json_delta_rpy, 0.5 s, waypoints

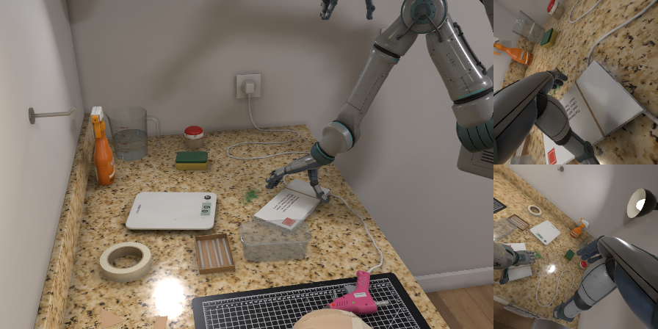R 461 133 469, 0 0 -100, 73 68 0, 93, tips 15 -10 122, 21 103 119, 4 105 123, -13 105 119, -28 101 98. L 465 324 20, -7 23 -97, -100 -5 6, 93, tips 15 33 107, 21 -127 103, 4 -128 106, -13 -129 102, -31 -122 79. Camera -113 1358 756, 52 -71 -48, -81 -59 0

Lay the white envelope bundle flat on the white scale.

{"right": {"position": {"x": 0.1, "y": 0.0, "z": 0.0}}, "left": {"position": {"x": -0.1, "y": 0.0, "z": -13.2}, "thumb": {"thumb_x": 0.3, "thumb_y": 0.7, "thumb_z": -0.8}, "index": {"index_x": 0.1, "index_y": 0.0, "index_z": 0.1}, "middle": {"middle_x": 0.0, "middle_y": 0.0, "middle_z": 0.1}, "ring": {"ring_x": -0.1, "ring_y": 0.2, "ring_z": 0.1}, "little": {"little_x": 0.1, "little_y": 0.0, "little_z": 0.1}}}
